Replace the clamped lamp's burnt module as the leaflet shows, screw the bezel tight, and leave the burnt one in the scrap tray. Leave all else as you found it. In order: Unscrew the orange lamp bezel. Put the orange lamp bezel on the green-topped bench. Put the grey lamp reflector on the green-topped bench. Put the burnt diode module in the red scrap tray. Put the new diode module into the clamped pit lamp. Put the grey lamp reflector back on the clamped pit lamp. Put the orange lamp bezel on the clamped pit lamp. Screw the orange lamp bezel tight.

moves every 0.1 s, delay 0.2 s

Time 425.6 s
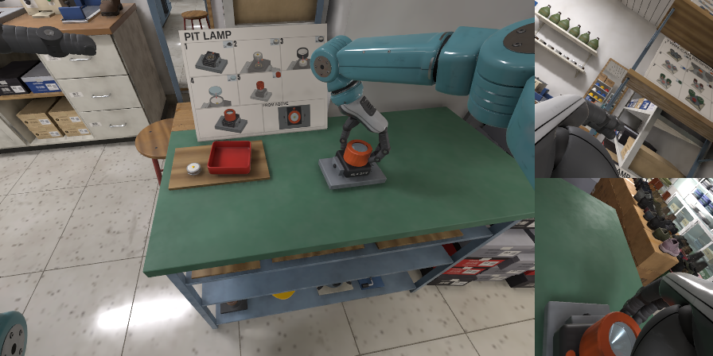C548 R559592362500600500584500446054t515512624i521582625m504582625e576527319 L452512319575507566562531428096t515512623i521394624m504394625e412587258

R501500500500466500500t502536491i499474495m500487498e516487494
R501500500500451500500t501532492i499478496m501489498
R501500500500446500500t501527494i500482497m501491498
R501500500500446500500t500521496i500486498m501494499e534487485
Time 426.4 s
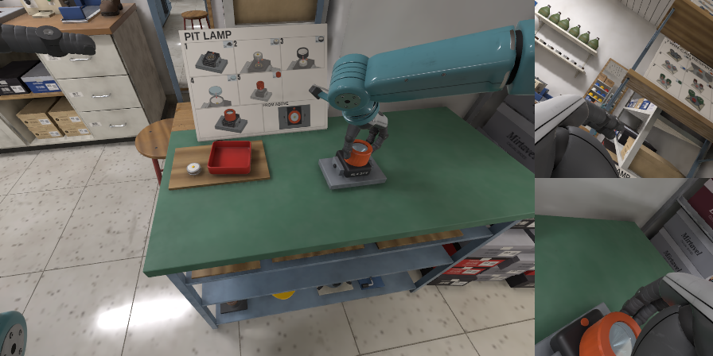C548 R559592362500600500584500555053t515513624i522581625m504580625e593520312 L452512319575506566561531428096t515512623i521394624m504394625e412587258

R500500500500446500500t500518498i499488499m500495499
R501500500500447500500t501523496i499484498m500493498
R501500500500448501500t501524496i499483498m500492498
R501500500500452501500
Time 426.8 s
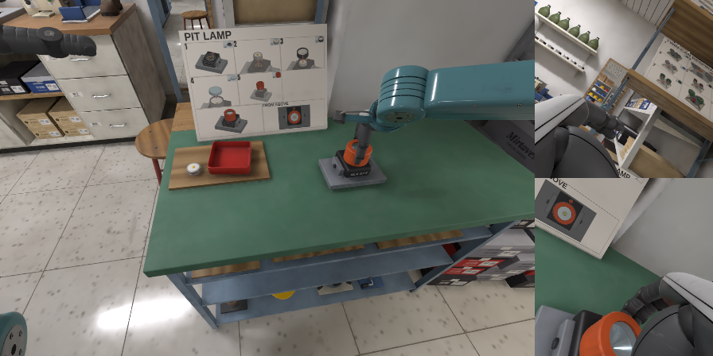C548 R559592362501600500509500600053t515513624i521581626m504580625e616526298 L452512319575507566561531428096t515512623i521394624m504394625e412588258

R501500500500457501500
R501500500499461500500
R501500501499463500500t500522497i500484498
R501500501499463501500e497509505
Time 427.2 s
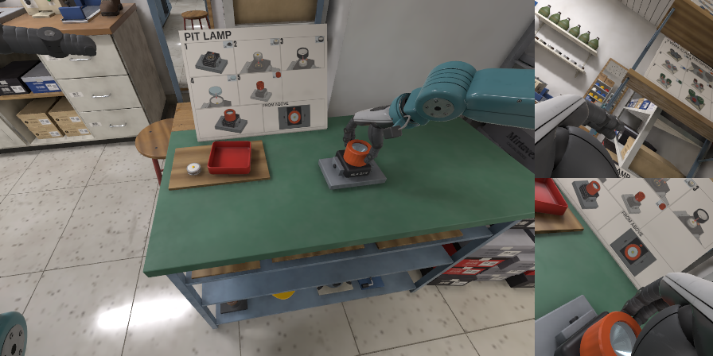C548 R559592362501600500446500584052t515514624i521581626m503580625e622530291 L452512319575507566562531428096t515512623i521394624m504394625e412587258

R501500501499463501500
R501501501499460500500
R500500501500455500500t500520497i499485498
R500500501499451500500
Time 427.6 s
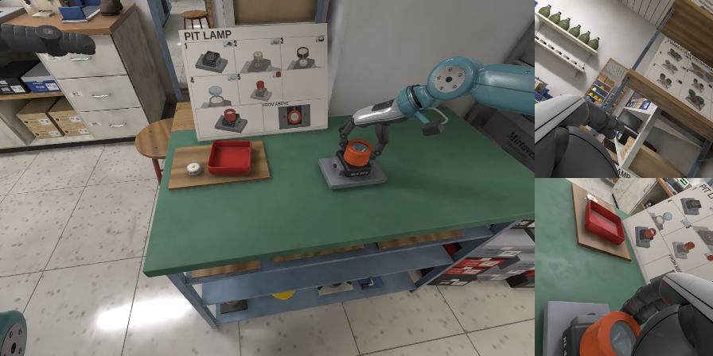C548 R559591362501600500409501542052t515514625i522581626m504580625e619533295 L452512319575507566562531428096t515512623i521394624m504394625e412587259

R500500501499448500500
R500500500499446500500e454504536
R500500500499445500500
R500500500499445500500
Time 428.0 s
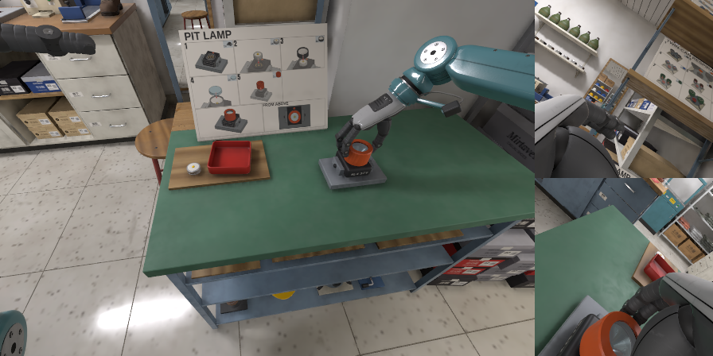C548 R559592362500600501405500468052t515514625i522581626m504580625e605535308 L452512319575507566562531428096t515512623i521394624m504394625e412587258

R500501500499446499500
R500500500499455499500t500512498i499491499m501495499
R499500500499475499500t500502500i500498500m500499500
Rt500499500i500501500m500501500
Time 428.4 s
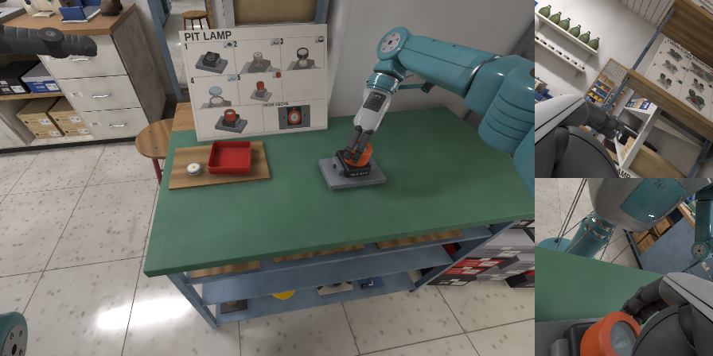C548 R559592362499600500453500412053t514513625i522581626m504580625e582538318 L452513320575507566562531428096t515512623i521394624m504394625e412588258

R500500500t500499500i500502500m500502500
Rt500499500i500502500m500502500
Rt500498500i500503500m500503500
Rt500492500i500507500m500507500
Rt501493500i500505500m500506500
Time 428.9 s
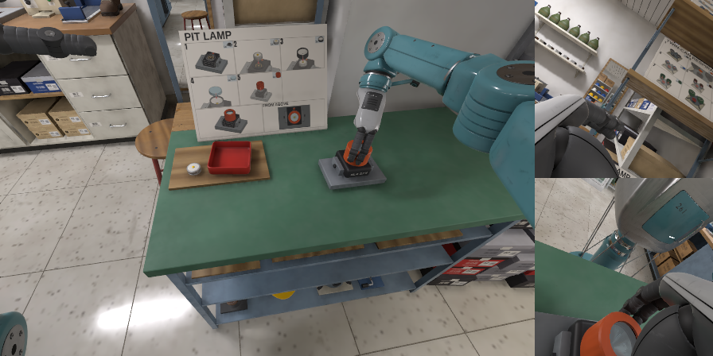C548 R559592362500600500459500409058t514510625i522584626m504583625e579538319 L452512320575507566562531428096t515512623i521394624m504394625e412588258

Rt501496500
R500500500500509500500i499500500e509496498
R500500500500529500500
R501500500500547500500
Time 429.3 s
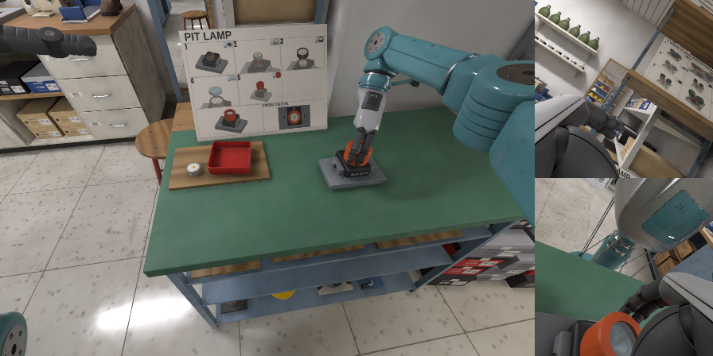C548 R559592362500600500455500411069t515505625i522589626m503589625e580537319 L452512320575507566562531428096t515512623i521394624m504394625e412587258

R501500500500554501500e560496474
R500499500501555501500
R500499500501555501500
R500499500501554501500e545496464
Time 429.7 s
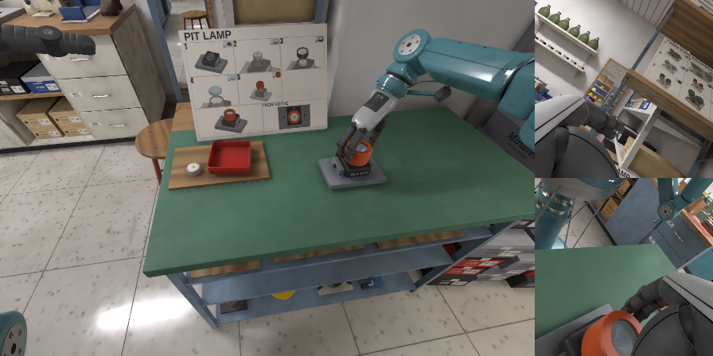C548 R559592362501600500407501464069t515505625i521589626m504589625e603535309 L452512319575507566561531428096t515512623i521394624m504394625e412587259

R500499499500552502500
R500499500500549501500
R500500500501544501500e519493478
R499499500501540501500
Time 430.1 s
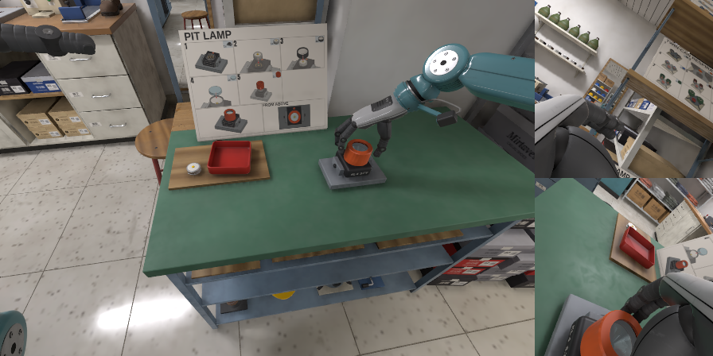C548 R559592362501600499408502539069t515505625i521589626m504589625e619534296 L452512319575506566561531428096t515512623i521394624m504394625e412587259

R499499499501539501500
R499500500500539501500
R499500500500539501500
R500499501500542500500
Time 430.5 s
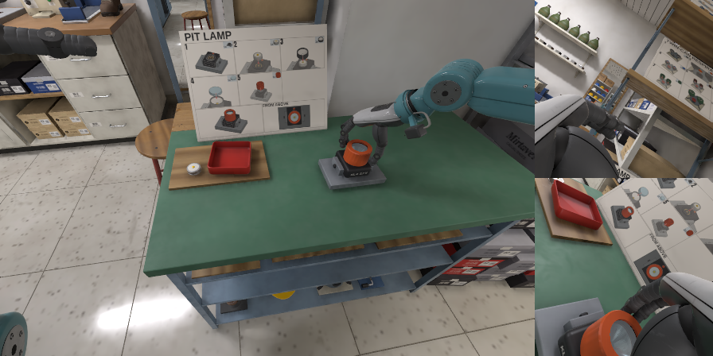C548 R559592362501600500438501579069t515505625i521589626m504589625e622532292 L452513320575507566561531428096t515512623i521394624m504394625e412588258

R500499501501546500500
R500499501501549500500
R500500501500552500500e472491528
R500500501500555500500
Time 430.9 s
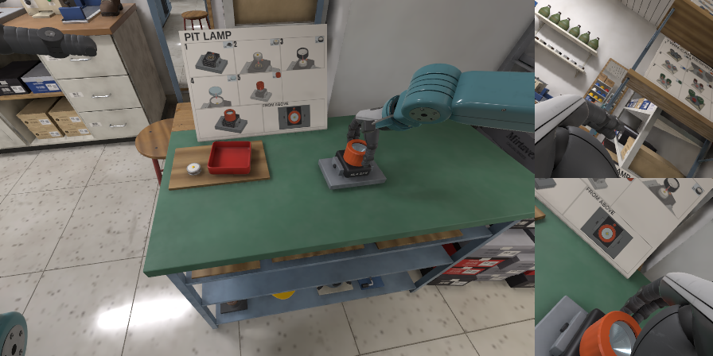C548 R559592362500600500507500600069t515505625i521589626m504589625e617531297 L452512320575507566562531428096t515512623i521394624m504394625e412588258

R500500501500555499500
R500500500500555499500e456496530
R500500499499555499500
R499501499499555500500e458501522
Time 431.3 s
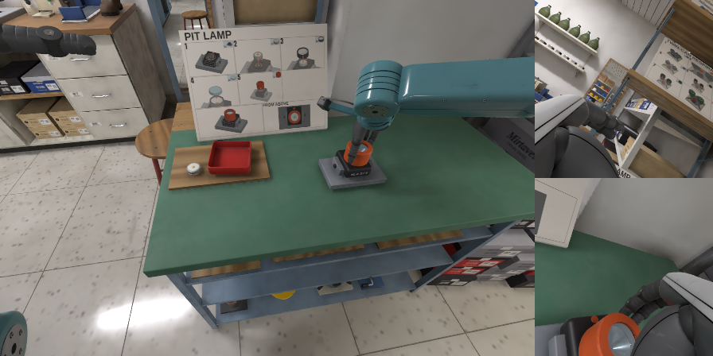C548 R559592362499600501576500565069t515505625i521589626m504589625e602528309 L452512319575507566562531428096t515512623i521394624m504394625e412587258

R499502499499555500500e458496518
R499500500499555499500e458493514
R500499500500555499500e461495511
R500500499500548500500t500503500i500497500m501496500e469498508
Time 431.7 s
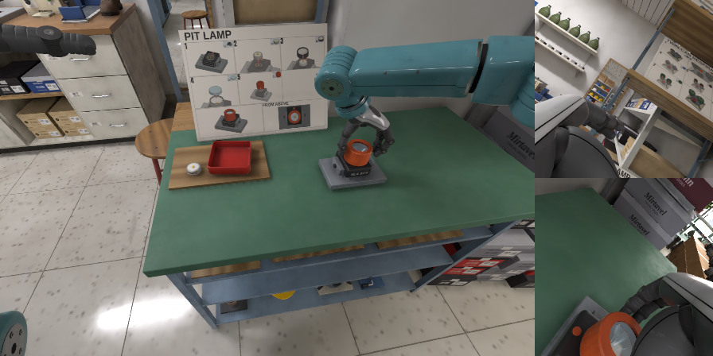C548 R559592362500600500600500499069t515505625i521589626m504589625e589527315 L452512319575507566562531428096t515512623i521394624m504394625e412587258

R500500500500528500500t500509500i500491500m501490500
R500499500500510500500t500502500i500499500m500499500
R500500500500501500500t500513500i500493500m500497500
R500500500500498500500t501526496i500485498m500493499
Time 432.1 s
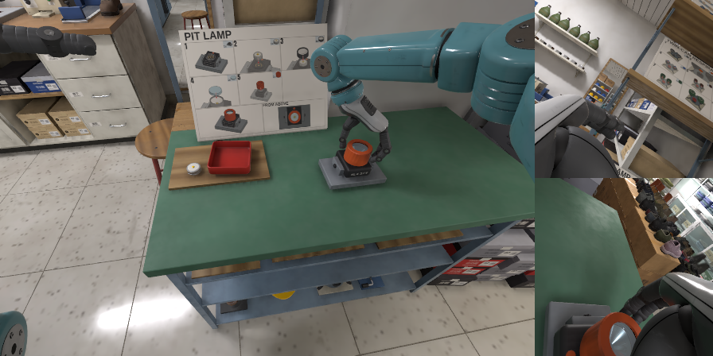C548 R559591362500600500584500446058t515510625i521583626m504582625e576526319 L452512319575507566562531428096t515512623i521394624m504394625e412587258

Rt503539490i500475495m500486497
R501500500500491500500
R501500500500472500500t502537489i499474494m500487497
R501500500500454500500t502535491i499476496
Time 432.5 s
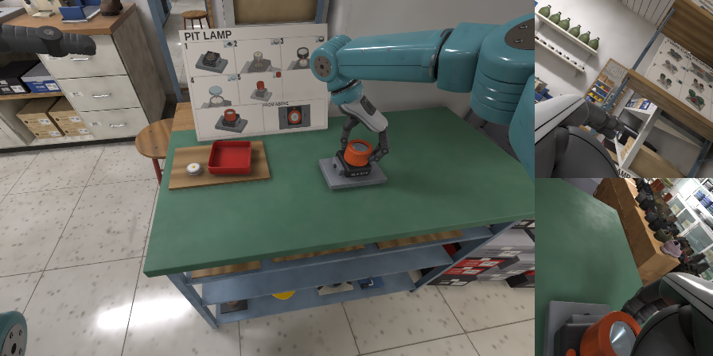C548 R559592362500600500587500451052t516514624i521581625m504581625e577526318 L452512319575507566562531428096t515512623i521394624m504394625e412587258

R501499500500447500500t502530493i499480497m501490498e528484489
R501499500500445500500t502524496i499484498m501492499
R501500500500445500500t501518498i500489499m501495500
R501500500500445500500t501513499i500492500m500496500
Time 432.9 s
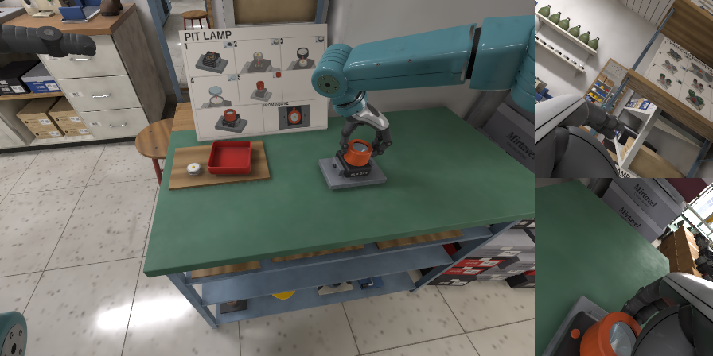C548 R559592362500600500599500511052t515513624i521581625m504580625e584522316 L452512319575506566561531428096t515512623i521394624m504394625e412587258

R501500500500445500500t500510499i500494500m500498500
R500500500500445500500t500510499e547515473
R500500500500445500500t500515498i500492499m500497499
R501500500500446500500t500522497i500486498m501494499
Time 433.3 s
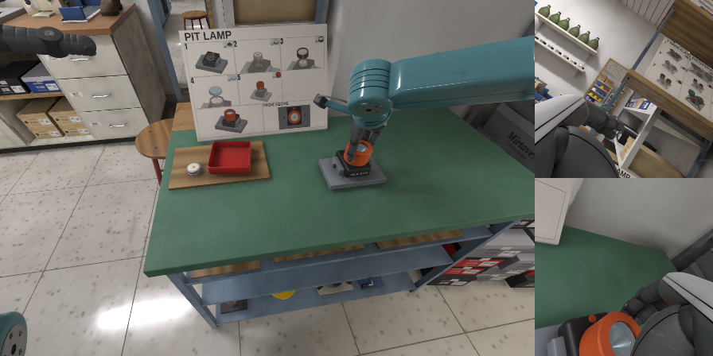C548 R559592362500600500561500579054t516512625i521581626m504580625e601520308 L452512319575506566561531428096t515512623i521394624m504394625e412587258

R501500500500448501500t501528494i499482497m501491498
R500500500500450501500
R500500500500455501500
R501500500500459500500t501525495i500483497
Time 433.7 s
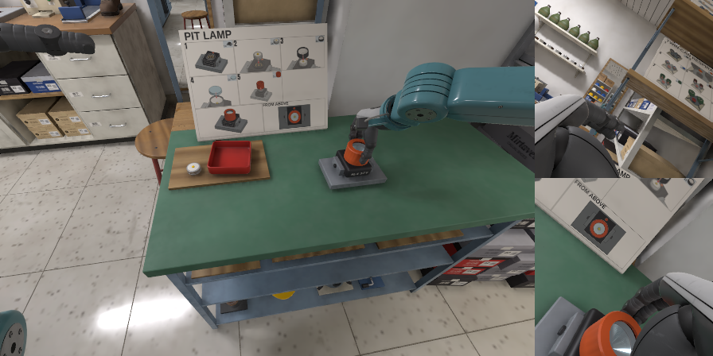C548 R559591362501600499479501598052t516514624i521581626m504580625e620528293 L452512319575507566561531428096t515512623i521394624m504394625e412587259

R501500500500462500500t501523496i500484498m500492499
R501500501500462500500t501521497i500486498m500493499
R500500501500462500500t500519497i499487498
R500500500500461500500t500516498i499489499m500494499
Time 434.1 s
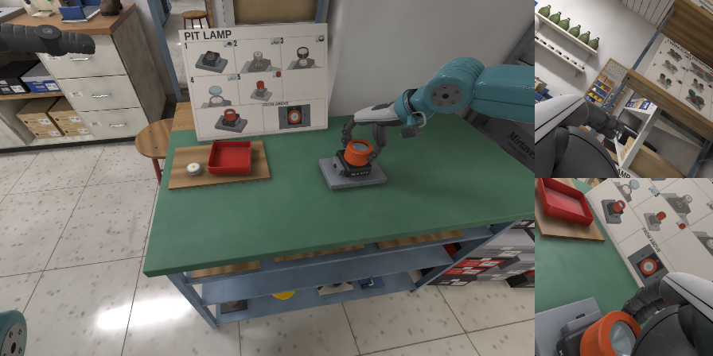C548 R559591362501600500434501575052t516514624i521581625m504580625e622530291 L452512319575507566562531428096t515512623i521394624m504394625e412587259

R500500500500457500500
R500500500500452500500
R500500500500448500500t500519497i500487498m501494499
R500500500500446500500t500520497i500486498m501493499
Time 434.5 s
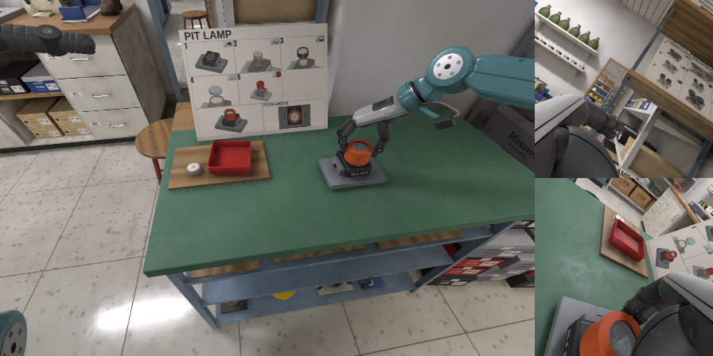C548 R559591362500600500401500515053t516513624i521582625m504580625e615533299 L452512319575507566562531428096t515512623i521394624m504394625e412587259

R500499500500445499500t500521496i500485498
R500498500500444499500e442502534
R500497500500444499500
R500497500500448499500
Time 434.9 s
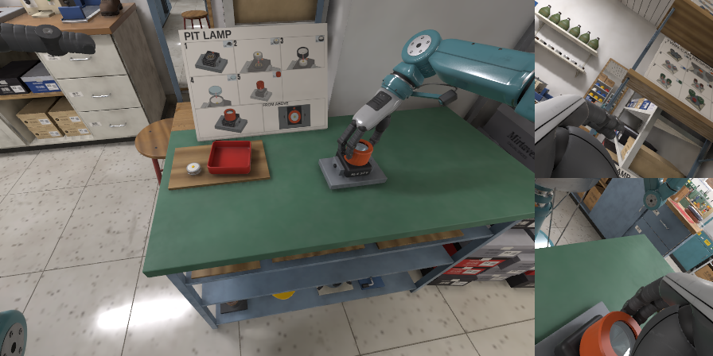C548 R559591362499600501415500448053t515513624i521581625m504581625e602536310 L452512319575507566562531428096t515512623i521394624m504394625e412587259

R500499500500467498500
R500499500500487498500
Rt501520497i499486498
hold
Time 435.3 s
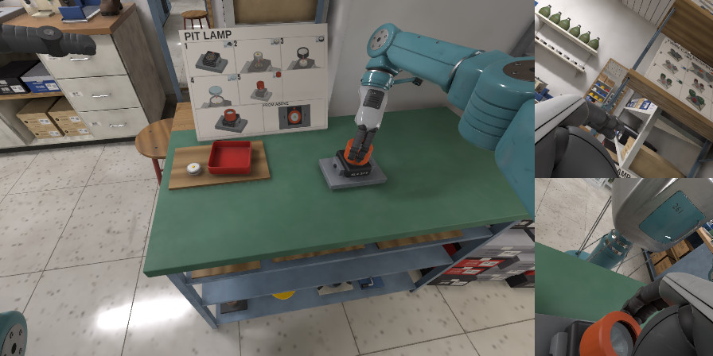C548 R559590362499600500460500408053t515513624i522581625m504581625e580537319 L452512319575507566562531428096t515512623i521394624m504394625e412587258

R500499500
R500493500
R500485500
R500481500
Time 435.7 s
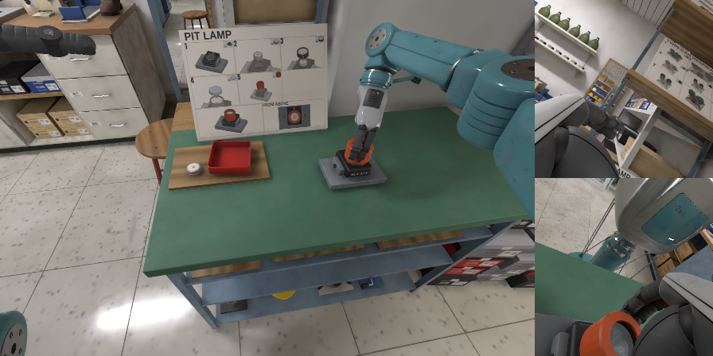C548 R559589362500600500460500408053t515513624i521581625m504581625e580536319 L452512319575507566562531428096t515512623i521394624m504394625e412587258

R498481501500502500500
R489482507500510500500
R478485514500519500500
R471492518500528500500
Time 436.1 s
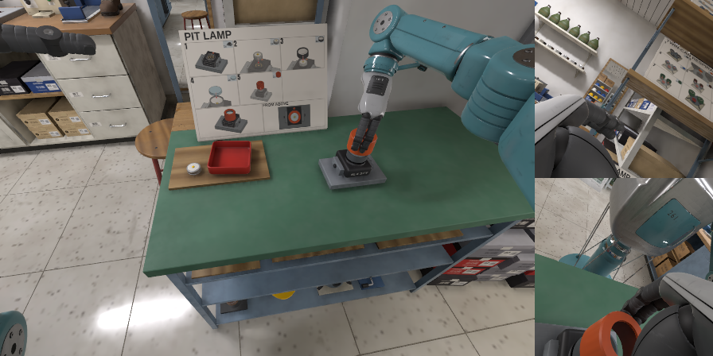C548 R558582362500600500457500410053t515513624i521581625m504581625e579534319 L452512319575507566562531428096t515512623i521394624m504394625e412587259

R468499520500534500500t502520497
R469502520500537500500e502498500
R471502519500537500500e517496497
R473502518500537500500e525495494
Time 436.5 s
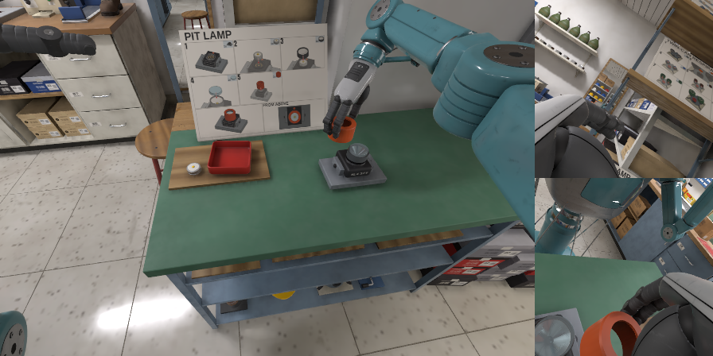C548 R546579370500600500423500436053t515513624i521581625m504581625e571533320 L452512319575507566562531428096t515512623i521394624m504394625e412587258

R474503517501537501500
R474504517501538501500
R475506516501538501500
R479515514501537501500
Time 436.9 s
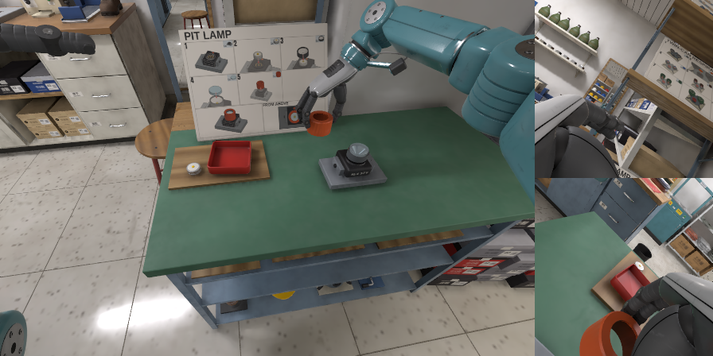C548 R533580378501600499400501492053t515513624i521581625m504580625e581531318 L452512319575507566562531428096t515512623i521394624m504394625e412587259

R484525511501537501500e516495494
R490534506501537500500e513493495
R495538502501535500500e508492496
R498538500501528501500
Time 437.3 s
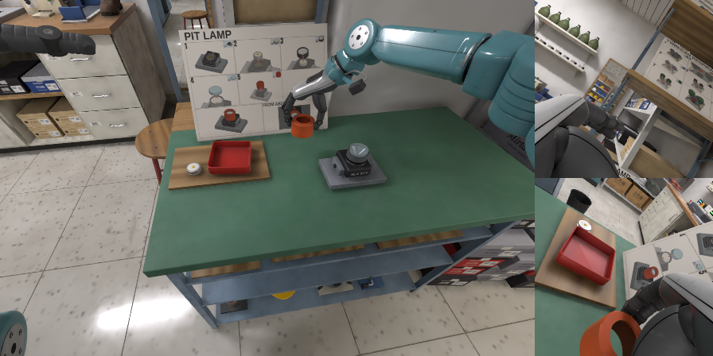C548 R525590383501600499411501546053t515513624i521581625m504580625e586529317 L452512319575506566561531428096t515512623i521394624m504394625e412587258

R500533499501519501500e500502500
R500525499501510501500
R500516499t501515498i499490499m500495498
R500508499500500500500t500505500i500497500m500498500
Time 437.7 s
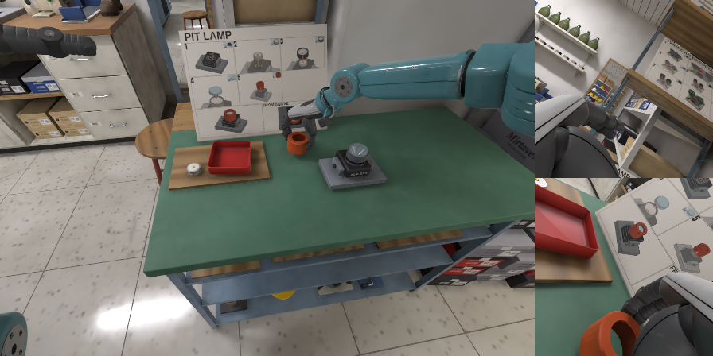C548 R525604384500600500429500570053t516513624i521581625m504580625e586530317 L452512320575507566562531428096t515512623i521394624m504394625e412587258

Rt500499500i500501500m500501500
Rt500499500m500502500
Rt500499500i500502500m500502500
R501500500t500498500i500502500m500503500
Rt500494500i500506500m500505500
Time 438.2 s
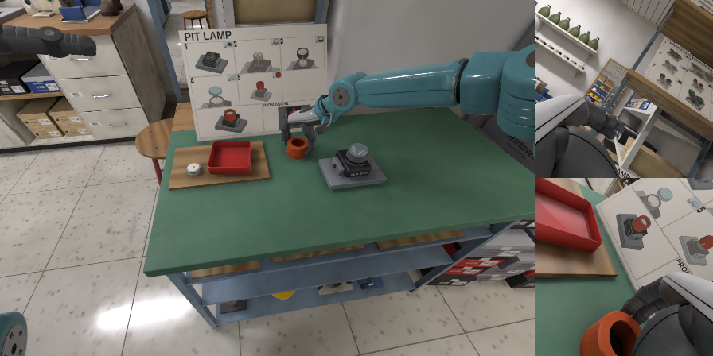C548 R525606383500600500429500570058t515510624i521584625m504583625e586531317 L452512319575507566562531428096t515512623i521394624m504394625e412587258

Rt500490500i500509500m500509500
Rt500492500i500507500
Rt500496500
hold
hold
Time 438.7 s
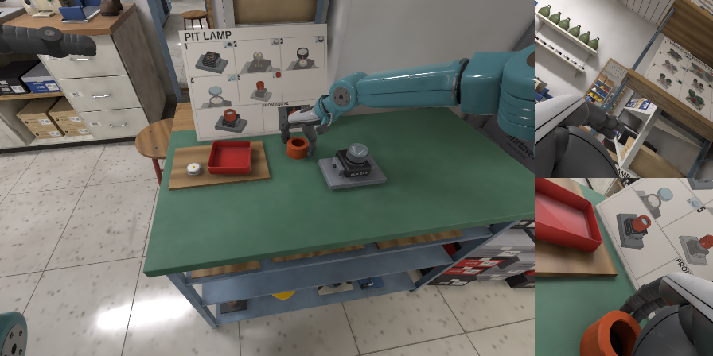C548 R525606383500600500429500570075t515502624i522592625m504592625e586531317 L452512319575507566562531428096t515512623i521394624m504394625e412587258

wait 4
R500485500t500503500i500498500m500499500
R500469500500502501500t500512501i499492501m500496500
R503458498497512503500t500504500i499497500m500498500e511480493
R508456496494522506500t500513500i499491500m500495500e517482490
R517464491494528508500t500495499i500503499m500501500e526484485
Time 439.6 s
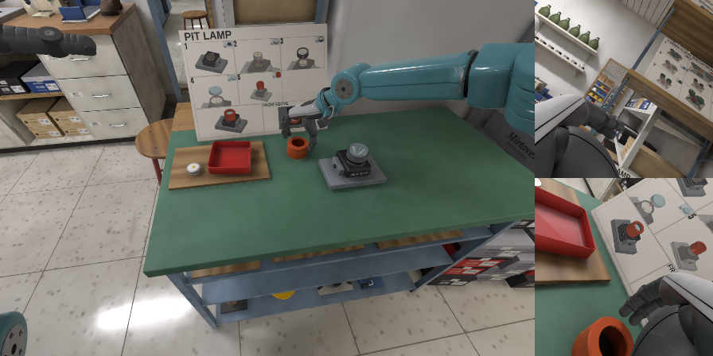C548 R525597383499600500431499573066t515508625i521588626m504590625e589525315 L452512319575506566562531428096t515512623i521394624m504394625e412587258

R525477485495530509500m500501500e533490481
R529488482496530511500t500492500e536497479
R530494481497530511500e536506478
R530498481498530511500t500499500
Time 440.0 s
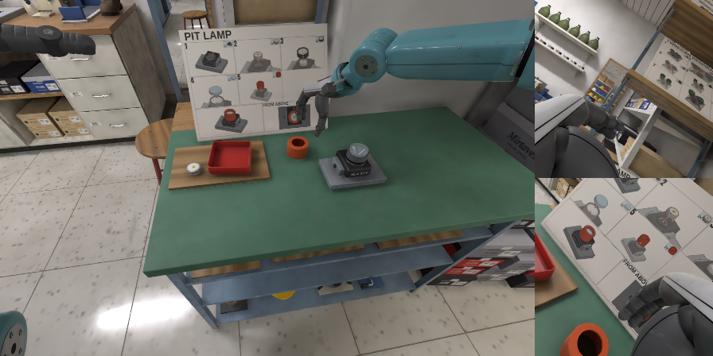C548 R533584378485599495466500594068t515506624i521588625m504589625e602521308 L452512319575506566561531428096t515512623i521394624m504394625e412587258

R529499481499531511500
R529500480500531511500
R530500479501530511500
R533500478503530511500
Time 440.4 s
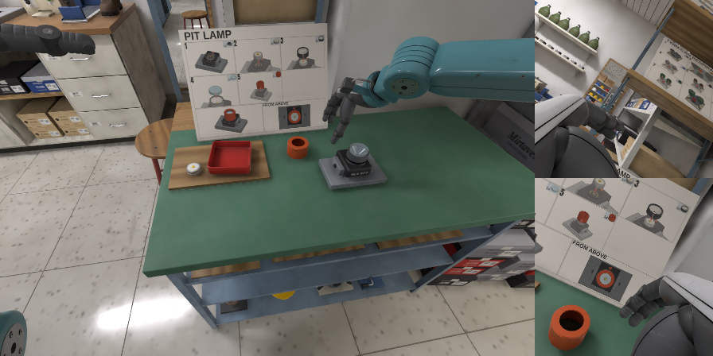C548 R543583371471596502505499600070t515504624i521589625m504590625e613524300 L452512319575507566561531428096t515512623i521394624m504394625e412587259

R534501476504529510500
R532501477504525508500
R527500480503519506500
R516501488501510503500
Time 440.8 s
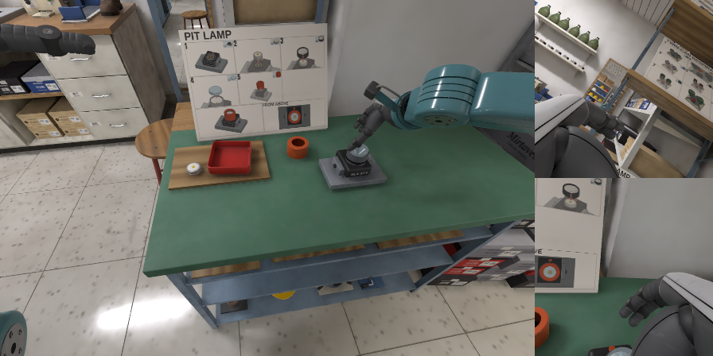C548 R559582361460588524551499586070t515504624i521589625m504590625e626532286 L452512319575507566561531428096t515512623i521394624m504394625e412587259

hold
hold
hold
R495511505
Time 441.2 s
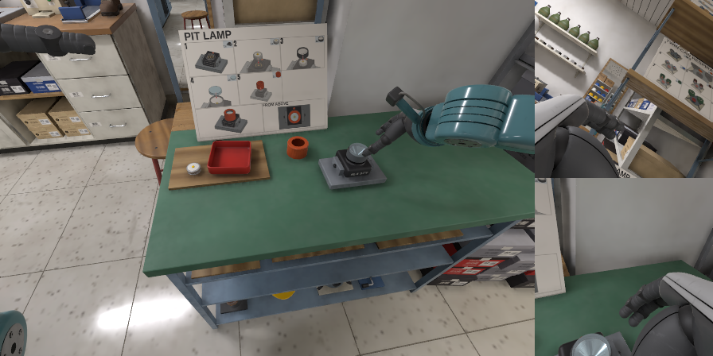C548 R564582358460586531562500579070t515504624i521589625m504590625e628534282 L452512319575507566562531428096t515512623i521394624m504394625e412587259

R489522509e489494518
R487524510
R490518508
R495511504
